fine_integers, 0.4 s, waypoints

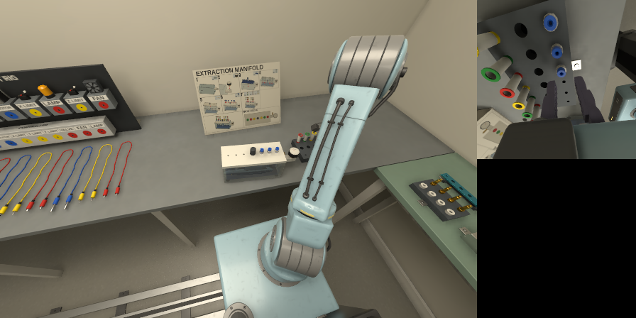R 398 -350 78, 0 0 -100, -100 6 0, 26. Base. Head -15 52. Camera 12 165 608, 60 -16 -79, -26 -97 0
39794,-34953,7843,21559,-22834,-49,2598,0,0,0,-2620,9059

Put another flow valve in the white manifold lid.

39883,-35391,4643,21536,-22833,15,2597,8,-42,-10,-2616,9059
